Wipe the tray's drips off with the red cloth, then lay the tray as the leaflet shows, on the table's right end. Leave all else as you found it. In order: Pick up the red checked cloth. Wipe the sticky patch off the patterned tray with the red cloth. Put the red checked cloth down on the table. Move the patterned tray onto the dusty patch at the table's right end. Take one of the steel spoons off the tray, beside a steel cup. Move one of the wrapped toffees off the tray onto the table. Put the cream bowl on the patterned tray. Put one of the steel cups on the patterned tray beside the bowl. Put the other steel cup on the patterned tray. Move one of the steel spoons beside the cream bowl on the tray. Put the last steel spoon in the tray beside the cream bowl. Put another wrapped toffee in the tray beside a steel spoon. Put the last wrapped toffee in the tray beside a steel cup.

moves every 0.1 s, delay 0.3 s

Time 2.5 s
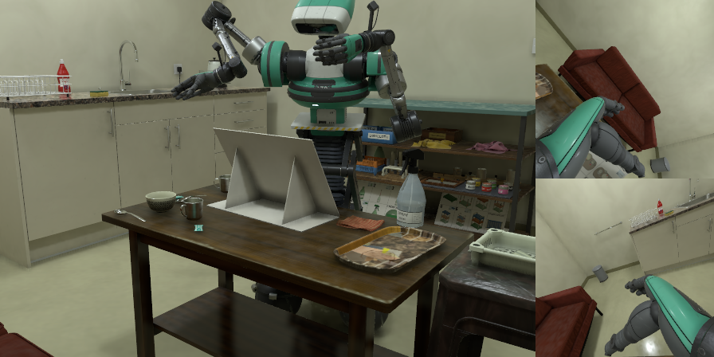C513 R421525712431552450441499581096t515488623i521606624m504606625r487607622l472604602e447454778 L537487647402508517515478596096t515512623i521394624m504394625r487393622l472396602e618554689

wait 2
R502502498497500499500
R504506494494500497500
R507511490490500494500
R510515486485501491500e490512498
R513518483481502488500e488516498
R517520480477503485500e486520498
R520522478474505482500e483526499
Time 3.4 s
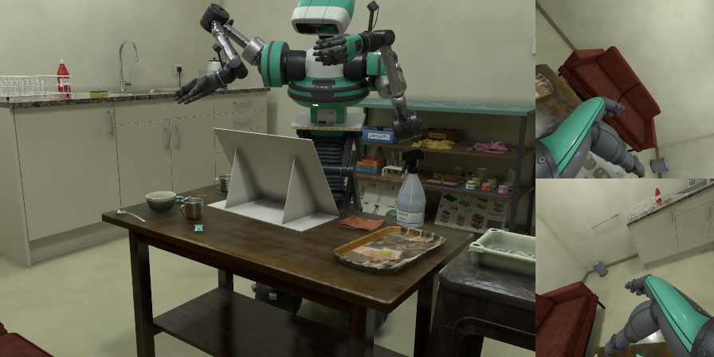C513 R423528708433550445441510580096t515488623i521606624m504606625r487607622l472604602e445457777 L537487647402508517515478596096t515512623i521394624m504394625r487393622l472396602e618554689

R522524477471508479500e483530500
R525525477469511476500e482535502
R527524477467515472500e483539504
R528521477466519468500e485542506
R528520478465523465500e486546511
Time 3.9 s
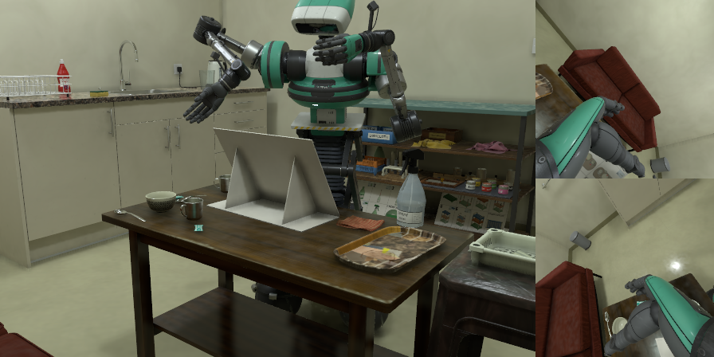C513 R433539697441541431460560570096t515488623i521606624m504606625r487607622l472604602e438468776 L537487647402508517515478596096t515512623i521394624m504394625r487393622l472396602e618554689

R526517480466527462500e490549513
R524514481467531459500e492551517
R520510483469535456500e498553521
R514507486470538454500e502556524
R509504488472539453500e508555527
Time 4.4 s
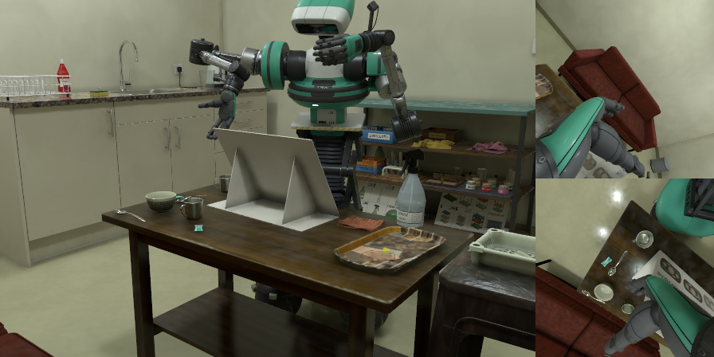C513 R445548686434536434529593522096t515488623i521606624m504606625r487607622l472604602e431489778 L537487647402508517515478596096t515512623i521394624m504394625r487393622l472396602e618554689

R501502492474541452500e513550532
R493498494476541452500e518546532
R485496499477541452500e523542534
R479494503478541453500e526537535
R472494509480540455500e529532535
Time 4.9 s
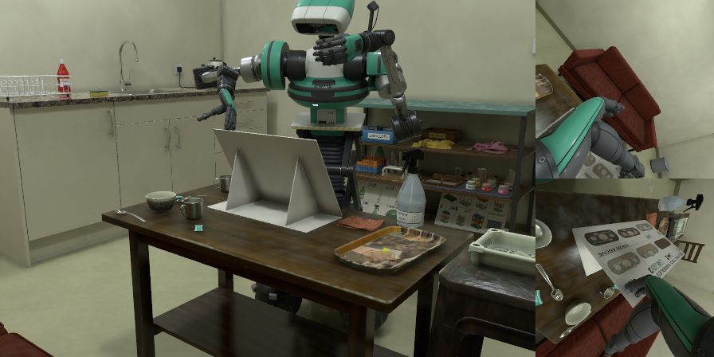C513 R450552681437564457575536444096t515488623i521606624m504606625r488607622l472604602e433514790 L537487647402508517515478596096t515512623i521394624m504394625r487393622l472396602e618554689

R467492514480538458500e532526534
R464493520480536461500e534521533
R461493524481534464500e534516531
R460493528482531468500e533512528
R461493531482528472500e533508526
